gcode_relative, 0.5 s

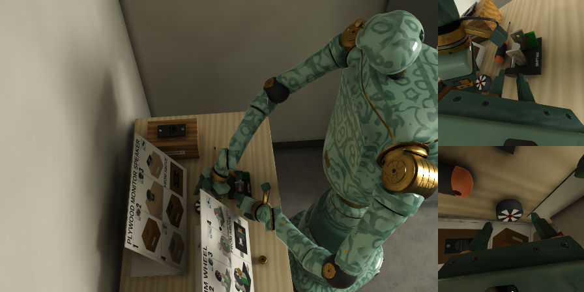R 568 15 48, 48 30 -82, -53 85 0, 83. L 432 16 61, 45 -71 -54, -76 1 -64, 26. Base. Camera 477 757 1415, 1 -59 -81, -100 4 -5

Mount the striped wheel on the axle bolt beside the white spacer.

T1 G91 G1 X1.0 Y0.4 Z-23.6
T2 G91 G1 X0.0 Y0.0 Z0.0 A0.0 B0.0 C0.0 S0.0
